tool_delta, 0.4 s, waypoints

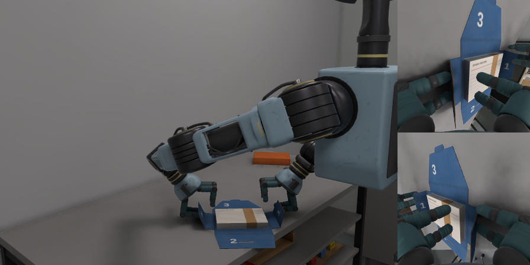R 211 469 1141, -63 78 -1, 78 63 1, 36, tips 19 -26 111, 19 26 111, -19 27 111, -19 -26 111. L 25 469 1108, 63 78 0, 78 -63 1, 37, tips 19 26 110, 19 -27 111, -19 -26 111, -19 26 111. Base. Camera 496, 0 20 98, 100 1 0

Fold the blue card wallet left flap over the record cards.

R500502504498500500501t500500500i500500500m500504498r500500500 L500497505502500500499t500500500i500499500m500500500r500500500 B500500500
